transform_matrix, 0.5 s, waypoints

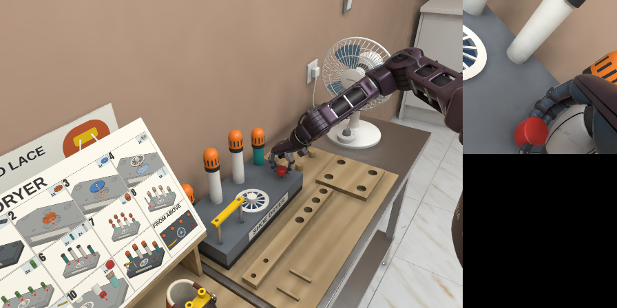R 502 -359 111, 0 0 -100, 97 -23 0, 25, tips 13 20 104, 20 58 105, 5 58 105, -8 36 47, -18 35 43. Base. Camera 322 514 794, 30 -77 -57, -95 -31 -8
matrix: 0.225 0.974 0.002 0.502 0.974 -0.225 0.001 -0.359 0.002 0.002 -1.000 0.111; gripper: 0.025; thumb: 0.013 0.020 0.104; index: 0.020 0.058 0.105; middle: 0.005 0.058 0.105; ring: -0.008 0.036 0.047; little: -0.018 0.035 0.043
base: 0.000 0.000 0.000

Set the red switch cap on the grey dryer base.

matrix: 0.225 0.974 -0.003 0.501 0.974 -0.225 -0.015 -0.358 -0.015 0.001 -1.000 0.098; gripper: 0.011; thumb: 0.014 0.037 0.099; index: 0.019 0.049 0.103; middle: 0.005 0.050 0.102
